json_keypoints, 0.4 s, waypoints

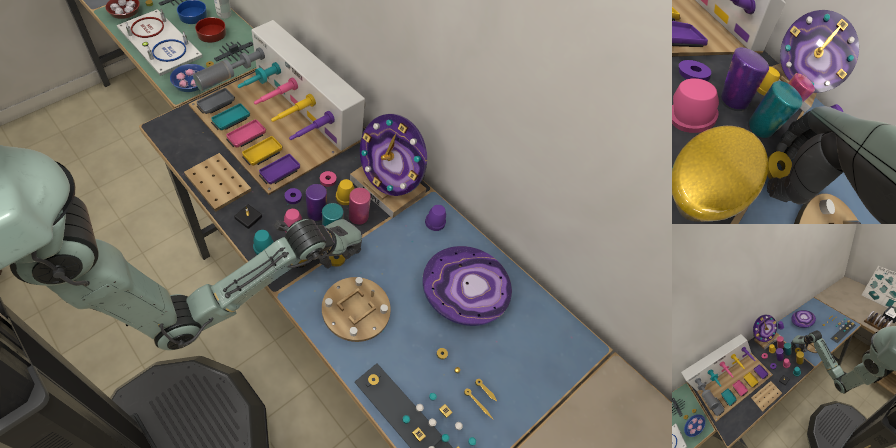R 600 -60 19, 0 0 -100, 99 14 0, 42, tips 19 23 149, 31 83 150, 8 84 150, -13 48 80. Base. Camera 131 -614 1210, 36 44 -82, 78 -63 1
{"arm": {"points": [600.3, -59.7, 139.1, 569.5, -64.2, 19.1, 630.7, -55.5, 19.0], "thumb": [19.2, 22.8, 149.2], "index": [30.7, 83.3, 150.0], "middle": [8.1, 84.1, 149.7], "ring": [-13.2, 48.2, 79.8]}, "base": [0.0, 0.0, 0.000]}

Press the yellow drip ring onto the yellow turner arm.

{"arm": {"points": [601.0, -59.7, 137.4, 579.2, -63.0, 17.4, 623.6, -56.7, 17.5], "thumb": [20.6, 38.0, 145.8], "index": [30.2, 77.3, 148.5], "middle": [8.2, 79.0, 148.0], "ring": [-13.2, 48.7, 76.3]}}
